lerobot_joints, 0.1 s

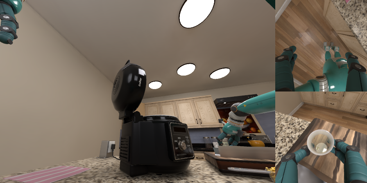R joints -26 103 45 60 -70 47 -99, 503 -770 1032, 67 -25 -70, -34 -94 1, 35, tips 0 -27 145, 12 25 146, -12 26 146. L joints 163 80 -94 94 -47 115 -35, 382 242 1243, 0 0 -100, 0 -100 0, 126, tips 0 75 145, 12 -74 147, -12 -74 147. Torso joints 410. Camera 160 -29 1052, 79 -38 48, -43 -90 0
{"right_j1.pos": -25.9, "right_j2.pos": 103.2, "right_j3.pos": 44.5, "right_j4.pos": 60.1, "right_j5.pos": -70.3, "right_j6.pos": 47.4, "right_j7.pos": -98.8, "right_grip.pos": 28, "right_thumb_x.pos": 0.0, "right_thumb_y.pos": -27.1, "right_thumb_z.pos": 144.8, "right_index_x.pos": 11.5, "right_index_y.pos": 25.0, "right_index_z.pos": 146.0, "right_middle_x.pos": -11.5, "right_middle_y.pos": 25.6, "right_middle_z.pos": 146.3, "left_j1.pos": 163.2, "left_j2.pos": 79.6, "left_j3.pos": -94.2, "left_j4.pos": 94.4, "left_j5.pos": -47.4, "left_j6.pos": 115.3, "left_j7.pos": -35.4, "left_grip.pos": 100, "left_thumb_x.pos": 0.0, "left_thumb_y.pos": 75.2, "left_thumb_z.pos": 145.4, "left_index_x.pos": 11.5, "left_index_y.pos": -74.1, "left_index_z.pos": 146.5, "left_middle_x.pos": -11.5, "left_middle_y.pos": -74.1, "left_middle_z.pos": 146.5, "t1.pos": 410.4}

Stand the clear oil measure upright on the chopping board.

{"right_j1.pos": -25.9, "right_j2.pos": 103.2, "right_j3.pos": 44.4, "right_j4.pos": 60.1, "right_j5.pos": -70.3, "right_j6.pos": 47.2, "right_j7.pos": -98.8, "right_grip.pos": 16, "right_thumb_x.pos": 0.0, "right_thumb_y.pos": -13.4, "right_thumb_z.pos": 140.7, "right_index_x.pos": 11.5, "right_index_y.pos": 15.3, "right_index_z.pos": 143.2, "right_middle_x.pos": -11.5, "right_middle_y.pos": 14.9, "right_middle_z.pos": 143.4, "left_j1.pos": 163.2, "left_j2.pos": 79.6, "left_j3.pos": -94.2, "left_j4.pos": 94.4, "left_j5.pos": -47.4, "left_j6.pos": 115.3, "left_j7.pos": -35.4, "left_grip.pos": 100, "left_thumb_x.pos": 0.0, "left_thumb_y.pos": 75.2, "left_thumb_z.pos": 145.4, "left_index_x.pos": 11.5, "left_index_y.pos": -74.1, "left_index_z.pos": 146.5, "left_middle_x.pos": -11.5, "left_middle_y.pos": -74.1, "left_middle_z.pos": 146.5, "t1.pos": 410.4}
